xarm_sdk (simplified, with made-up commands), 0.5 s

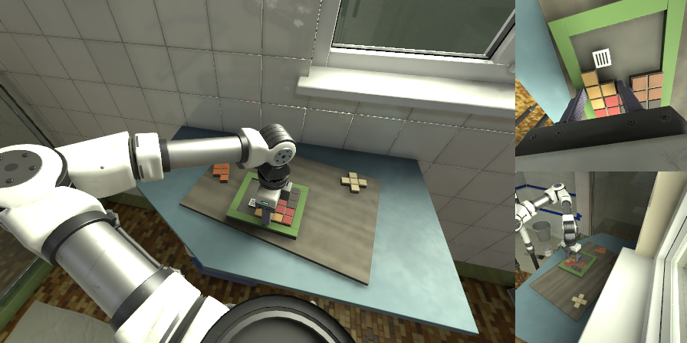R 587 56 44, -1 1 -100, 99 -12 -1, 57. Base. Camera 248 17 555, 67 15 -73, 21 -98 0
arm.set_servo_cartesian([586.6, 56.5, 43.8, -179.6, -0.4, 83.2])
arm.set_gripper_position(437)
base.move(0.0, 0.0, 0.0)

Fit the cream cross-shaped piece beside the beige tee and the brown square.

arm.set_servo_cartesian([590.8, 51.2, 66.5, -179.6, -0.4, 83.4])
base.move(-0.1, -0.1, 0.0)
